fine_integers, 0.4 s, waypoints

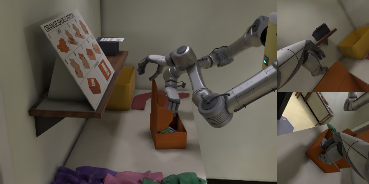R 508 -260 70, 23 18 -96, -23 97 13, 4, tips 17 40 133, 24 60 135, 6 59 135, -11 58 131. L 638 -194 317, 44 -23 -87, -77 41 -49, 36, tips 14 -25 134, 24 -77 135, 7 -77 135, -11 -77 131. Base. Camera 673 1338 803, 0 -94 -35, -100 -1 1
50818,-25950,7048,-3059,28630,2277,353,1683,3963,13323,2359,5993,13522,617,5881,13494,-1131,5822,13075,63791,-19386,31743,-14417,24069,-6338,3582,1437,-2478,13362,2441,-7685,13512,652,-7675,13502,-1104,-7682,13117,0,0,0

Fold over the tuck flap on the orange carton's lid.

50738,-26006,6160,-3039,28703,2286,0,1982,6660,12128,2160,4290,12801,576,5060,13096,-1120,5501,12949,63884,-19568,30871,-14398,24052,-6386,3591,1433,-2475,13363,2442,-7745,13516,603,-7637,13482,-1102,-7684,13113,4,1,1
